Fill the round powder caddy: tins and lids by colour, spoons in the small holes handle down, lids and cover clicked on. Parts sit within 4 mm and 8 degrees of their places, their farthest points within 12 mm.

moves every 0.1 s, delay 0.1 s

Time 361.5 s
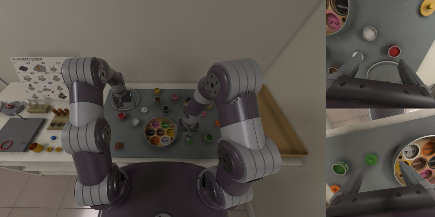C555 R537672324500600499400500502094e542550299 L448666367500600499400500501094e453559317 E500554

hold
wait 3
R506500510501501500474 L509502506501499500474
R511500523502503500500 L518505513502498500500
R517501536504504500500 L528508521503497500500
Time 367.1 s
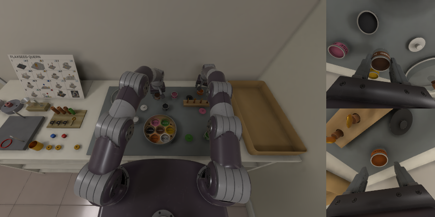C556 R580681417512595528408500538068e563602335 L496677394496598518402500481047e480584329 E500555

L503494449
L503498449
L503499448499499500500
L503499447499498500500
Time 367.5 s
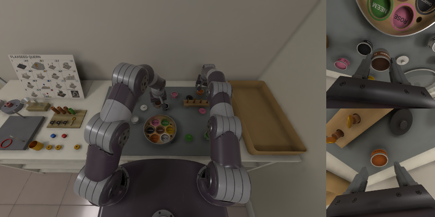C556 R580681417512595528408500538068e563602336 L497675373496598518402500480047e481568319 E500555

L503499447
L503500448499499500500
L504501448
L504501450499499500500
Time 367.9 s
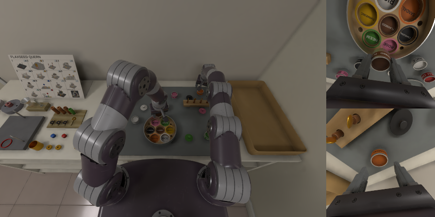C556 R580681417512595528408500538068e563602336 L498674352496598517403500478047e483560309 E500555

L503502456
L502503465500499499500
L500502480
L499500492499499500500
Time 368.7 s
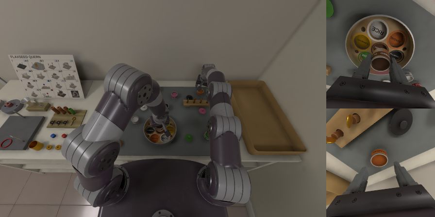C556 R580681417512595528408500538068e563602336 L500676335496599516403500476047e485556300 E500555

R498506495 L500508502
R498513492 L501517505
R498517493 L501519504
R499517496 L500516501
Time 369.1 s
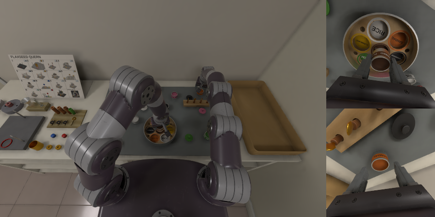C556 R580684415512595528408500538068e563602336 L500680337495599516403499476047e487559302 E500555

R499514497 L500512500
R499508499 L499509499
R499503499 L499508499
L499507499
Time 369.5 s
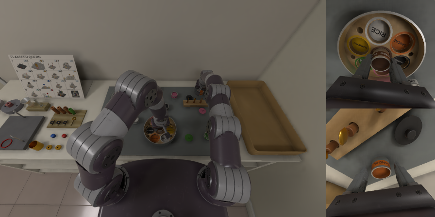C556 R580690415512595528408500538068e563606336 L500686337496599516403500476047e488564304 E500555

L499506499
L500504499
L500502498
L499500498
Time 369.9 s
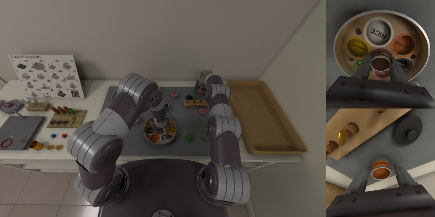C556 R580690415512595528408500538068e563606336 L500688337496599516403500476047e488567305 E500555

hold
hold
R499499499500500500460 L499501499500500500510
R499499499500500500460 L499501499500500500506
R499498499500500500460
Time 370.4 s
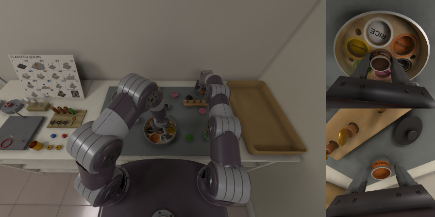C556 R580690415512595528408500538065e563606336 L500689337496599517403500476057e488567305 E500555

R499498499500500500490
R499491498501500500490 L499492499
R499479498501500500490e500493499 L499480499e499482500
R496465494 L495467499499497500500
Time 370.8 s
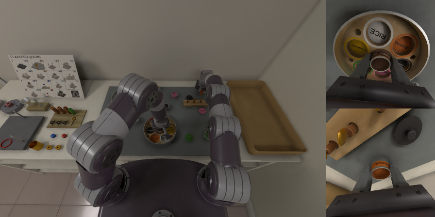C556 R579690415511595528408500538046e563605336 L500688337496599516403500476053e488566305 E500555

R490454488 L488457500498492499500
R481455478 L476458500498489499500
R472465469 L462467501497488499500
R465478461 L451479502497487499500
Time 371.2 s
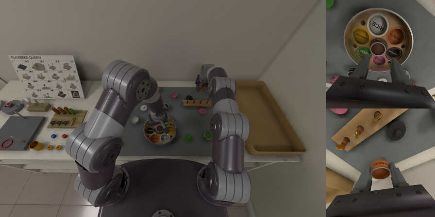C556 R576674411512595530408499538046e560590331 L495673337495599514406500467053e482554302 E500555

R462490458 L445491503497487499500
R461497456498501500500 L443497504497487499500
R461500457 L444499503497488499500
R461500456 L444499503497488499500
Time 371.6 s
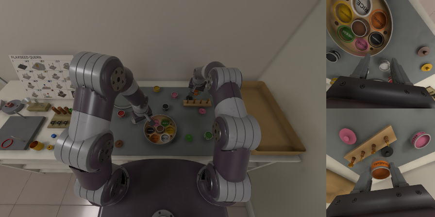C556 R561669395512595529408500539046e552573322 L474668339496600509413501450053e469549302 E500555

R461499455 L443499503498487499500
R461499456 L443500503498487500500
R461500456 L443500503498488500500
R462500456 L443500503498488499500
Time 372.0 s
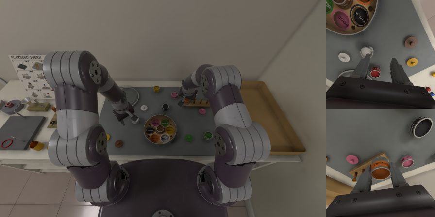C556 R544669378512595529408500539046e544565312 L451668341497600504424501436053e455549305 E500555

R462500456500501500500 L444500503498488499500
R461500456 L449500503498488499500
R462500456 L458502502499490499500
R462500455 L472502501499494500500
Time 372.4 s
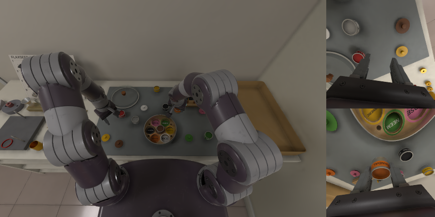C556 R528669360513595529408500540046e536561301 L429668343500600501436500423053e442552306 E500555

R462500456499500501500 L487501500
R463500456 L497499500500499501500
R462500455
R462503455 L501499499
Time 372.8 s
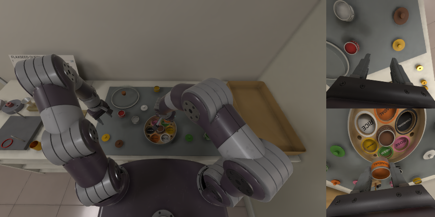C556 R512669343513595529408500540046e529559290 L422669343501600500440500420053e437554307 E500555

R463508457
R469514464499501501500
R478520473
R488518484
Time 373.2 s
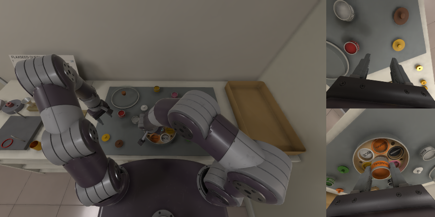C556 R497672327513595529408500540046e521561283 L422669344500600500440500420053e437554307 E500555

R496509493
hold
hold
hold
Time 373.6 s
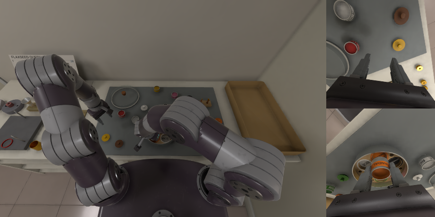C556 R493677323513595528409500541046e518565282 L422669344500600500440500420053e437554307 E500555

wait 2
R502500499 L502498499
hold
R502499499 L502499499
hold
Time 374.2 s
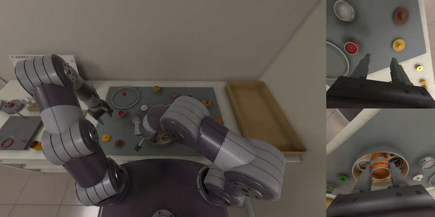C556 R493677323513595528409500541046e518565283 L422669344500600500440500420053e438554307 E500555

hold
R503508502
R504516504
R504518504
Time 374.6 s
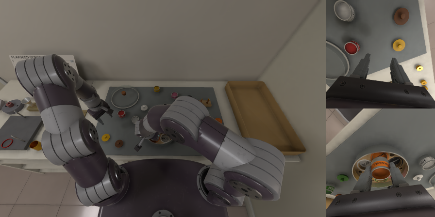C556 R494678323513595528409500540046e517566283 L422669344500600500440500420053e438554307 E500555

R502515501
R501512499
R501509499
R501508499
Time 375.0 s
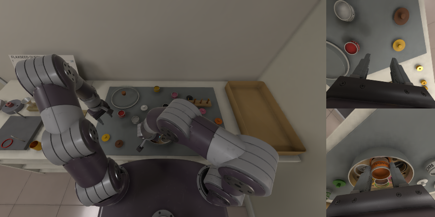C556 R494685324513595528409500541046e515571285 L422669344500600500440500420053e438554307 E500555

R501507499
R501506499
R501505499
hold
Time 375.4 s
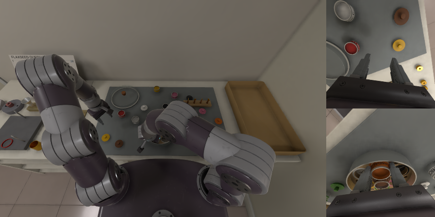C556 R495689324513595528409500540046e514574286 L422669344500600500440500420053e438554307 E500555

hold
R501500499500500500510
R501500499500500500506
hold
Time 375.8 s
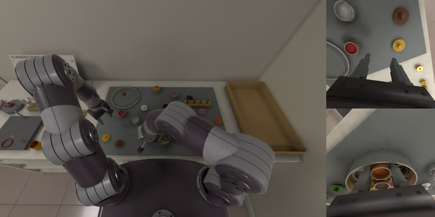C556 R495690324513595528409500540056e514574287 L422669344500600500440500420053e438554307 E500555

hold
R501497499
R501487499
R502478502
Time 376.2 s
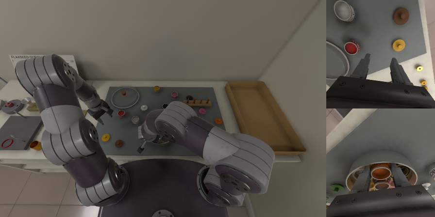C556 R495689324513595528409500540052e514574286 L422669344500600500440500420053e438554307 E500555

R508478517500499500500
R515482534499498500500
R519490544498498500500 L501499500
R520496546498498501500
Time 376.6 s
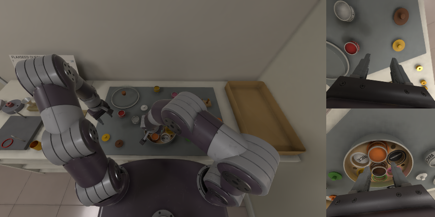C556 R499681334512596527408500539052e518568289 L422669344500600500440500420053e438554308 E500555

R520498547499498501500
R520498547500498500500
R520499547500498500500
R520499547499498500500
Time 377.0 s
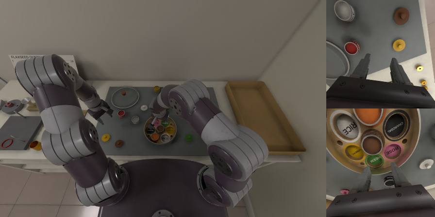C556 R507680353510596525407500536052e523569301 L422669344500600500440500420053e438554307 E500555

R521499547499498500500
R520499547499498501500
R520499548499498501500
R520499547500498500500
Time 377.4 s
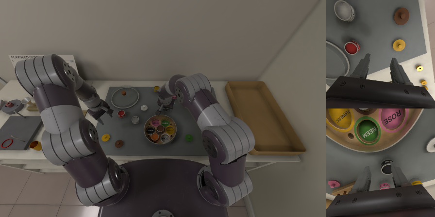C556 R515680373508597523406500533052e528574313 L422669343500600500440500420053e438554307 E500555

R520500547500498500500
R520500547499497501500
R520500547
R520500546500498500500
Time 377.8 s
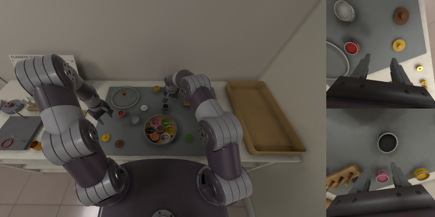C556 R524681393507598520405500530052e533583324 L422669343500600500440500420053e437554307 E500555

R517501539500498500500
R513502530
R507502516
R503501505
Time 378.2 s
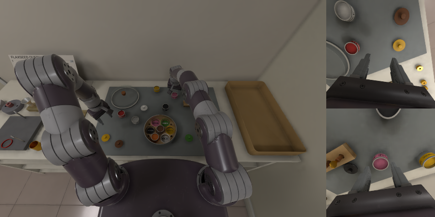C556 R530681408506598520404500528052e537597332 L422669343500600500440500420053e437554306 E500555

R501499500
R501499499500499500500
hold
hold
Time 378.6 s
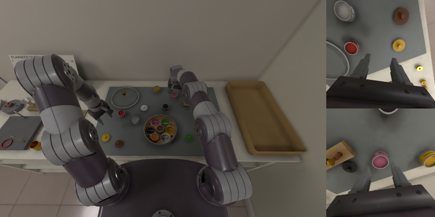C556 R530682409506598520404500527052e538599333 L422669343500600500440500420053e437554307 E500555

R500506497500501500516
R499513495
R499517496
R500517498
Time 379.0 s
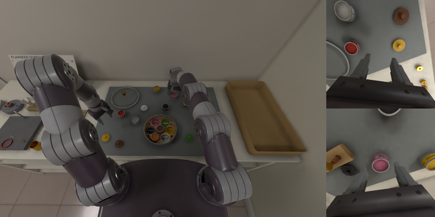C556 R530685408506598520404501528068e537601333 L422669343500600500440500420053e437554307 E500555

R501514498
R501509498
R501503499
hold
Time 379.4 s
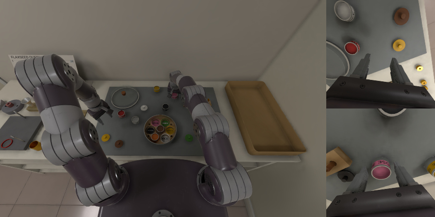C556 R530691408506598519404501528068e537605334 L422669343500600500440500420053e437554307 E500555

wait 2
R501499499501500500460
R501499498501500500460
R500499498500500500460
R500499499500500500490
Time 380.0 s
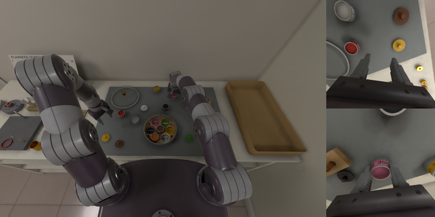C556 R530691408506598520404500528047e537605334 L422669343500600500440500420053e437554307 E500555

R500492499500498501490
R500480497500496501490
R495468489500491500500
R487463475500486499500
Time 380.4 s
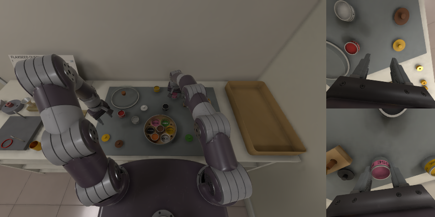C556 R530688407505598520403500526047e538602333 L422669343500600500440500420053e437554306 E500555

R479468462500483500500
R474482453499483500500
R472493450499483500500
R471498449499482500500
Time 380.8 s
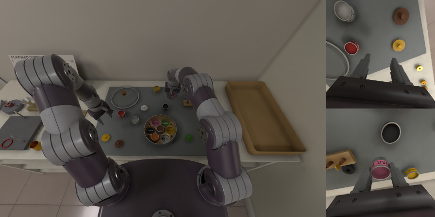C556 R521676394501598522400500504047e535581325 L422669343500600500440500420053e437554307 E500555

R471499449499482500500
R470500448499482500500
R471500448499482500500
R471500447499481500500
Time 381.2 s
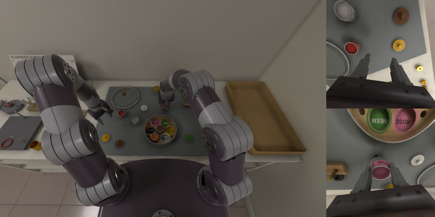C556 R509676373496598521402500478047e529571314 L422669343500600500440500420053e437554307 E500555

R473500452499483500500
R477502461499486501500
R485502473500490501500
R494501487
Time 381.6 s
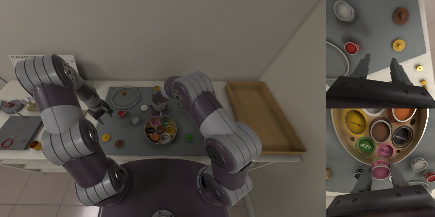C556 R497676355491598519410500455047e524566305 L422669344500600500440500420053e438554307 E500555

hold
hold
hold
R500508498
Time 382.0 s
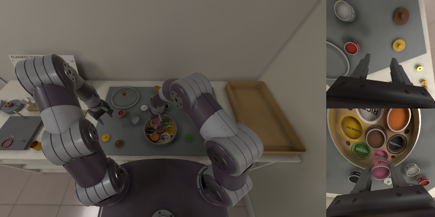C556 R495677352490598519412500452047e524565304 L422669343500600500440500420053e438554307 E500555

R499516497
R500519498
R501516499
R501512499
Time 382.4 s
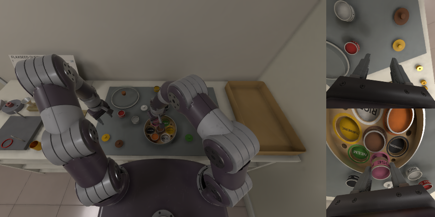C556 R495682351490598518412500452047e522569306 L422669343500600500440500420053e438554307 E500555

R501509499
R501508499
R501507499
R501506499
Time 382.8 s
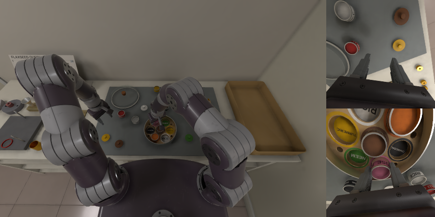C556 R495687351490598519412500452047e521573307 L422669343500600500440500420053e438554307 E500555

R501504499
hold
hold
R500501499500500500510
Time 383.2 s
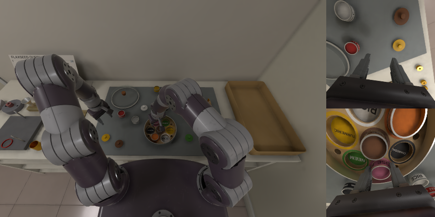C556 R495689351490598519412500452047e520574308 L422669343500600500440500420053e438554307 E500555

R500501499500500500506
hold
hold
R501492499
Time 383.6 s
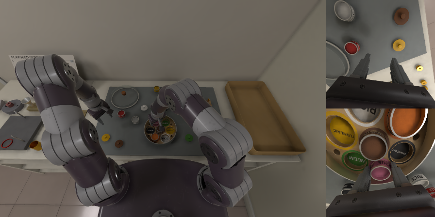C556 R495690351490598518412500452053e520575308 L422669343500600500440500420053e438554307 E500555

R501482499
R506476507499500499500
R514477520496499498500
R519482532494499497500
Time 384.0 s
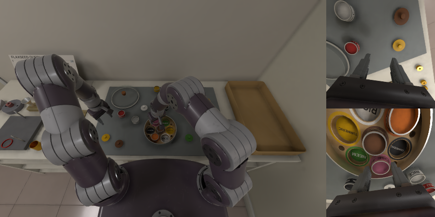C556 R496684352490598518412500452053e522571307 L422669344500600500440500420053e438554307 E500555

R522490538493499496500
R524497540493499495500
R525500541493498495500
R522503536494498496500
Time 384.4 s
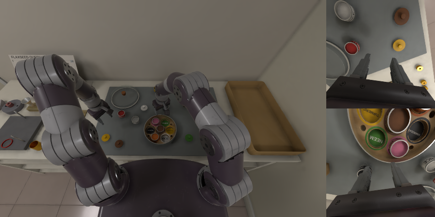C556 R504679367495600508413500450053e527574316 L422669343500600500440500420053e438554307 E500555

R518507529495499497500
R512507518
R506504508500500499500
hold
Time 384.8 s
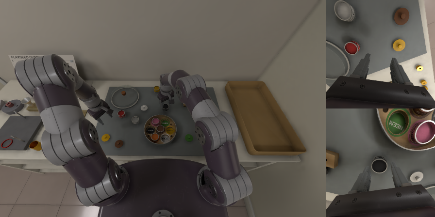C556 R512682379499600499414499449053e530585325 L422669343500600500440500420053e437554306 E500555

hold
hold
R501504499500500500515
R501510499
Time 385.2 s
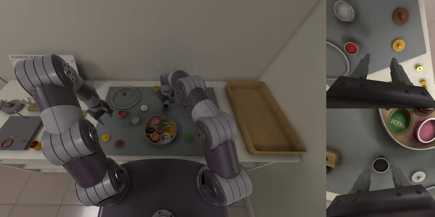C556 R512682380500600500414500449053e530585325 L422669343500600500440500420053e438554307 E500555

R500514499
R500516498
R501514498
R501509499
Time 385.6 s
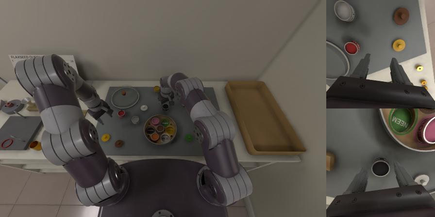C556 R512688380500600500414500449068e529589326 L422669343500600500440500420053e437554307 E500555

hold
hold
R501499499
hold
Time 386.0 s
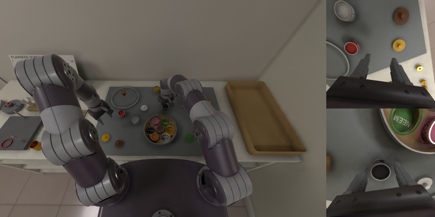C556 R512690380500600500414500449068e529591327 L422669343500600500440500420053e437554307 E500555

R501499499500500500460
R501499499500500500460
R501499499500500500460
R501499499500500500490
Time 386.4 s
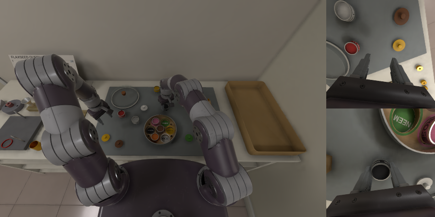C556 R512691380500600500414500449046e529591327 L422669343500600500440500420053e437554307 E500555

R500497499500500500490
R500487498500498500490
R499475495500496500500
R492467484500492500500
R485466471500488500500
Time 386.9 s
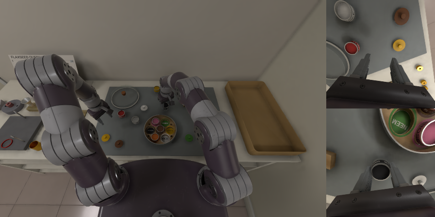C556 R512684379500600500416500445046e529587325 L422669343500600500440500420053e437554306 E500555

R479475461500487500500
R475486454500487500500
R474495452499487500500
R474499452499486500500
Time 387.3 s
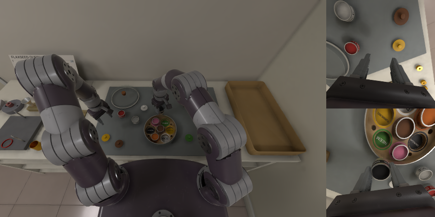C556 R502675363500600501428501431046e525573316 L422669343500600500440500420053e438554307 E500555

R474500451499486500500
R474500452499487500500
R478501459499489501500
R483503467499491501500
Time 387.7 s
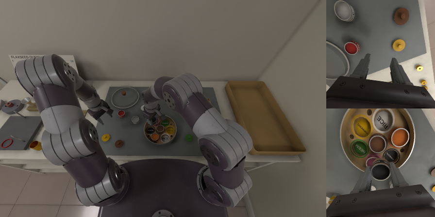C556 R491676344501600500443501418046e519567305 L422669343500600500440500420053e438554307 E500555

R491502481
hold
R501499499500500500500
hold
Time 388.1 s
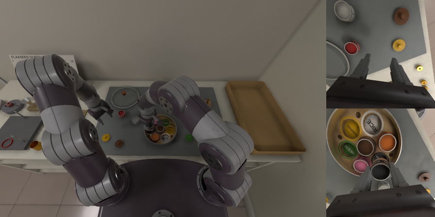C556 R487676338500600500448500415046e516566302 L422669344500600500440500420053e438554307 E500555

hold
R501507499
R502516500
R502519500
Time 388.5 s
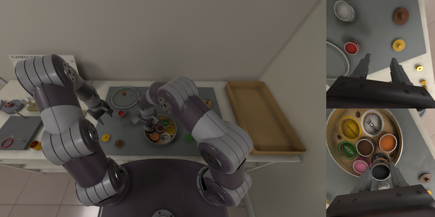C556 R487679338500600500448500415046e515567302 L422669344500600500440500420053e438554307 E500555

R501516500
R501512499
R501509499
R501508499
